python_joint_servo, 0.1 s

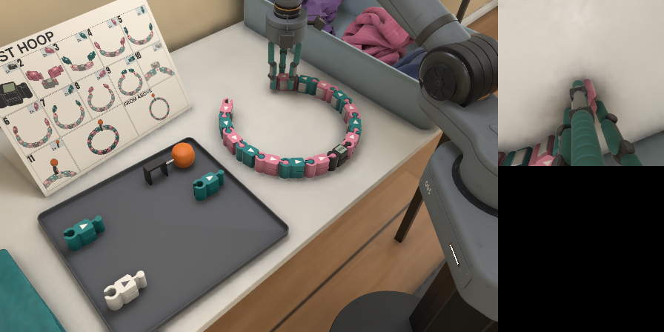R joints 71 -12 61 70 -17 59 -130, 349 -545 26, -2 1 -100, 83 -56 -2, 37. Torso joints 740. Base. Camera 493 463 766, -4 -68 -73, -100 3 3
arm.servo_j([1.234, -0.212, 1.061, 1.219, -0.295, 1.027, -2.263])
arm.gripper.move(0.037)
torso.move(0.740)
base.move(0.000, 0.000, 0.000)

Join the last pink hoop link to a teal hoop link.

arm.servo_j([1.234, -0.211, 1.069, 1.216, -0.295, 1.023, -2.262])
arm.gripper.move(0.025)
base.move(0.000, 0.000, 0.001)
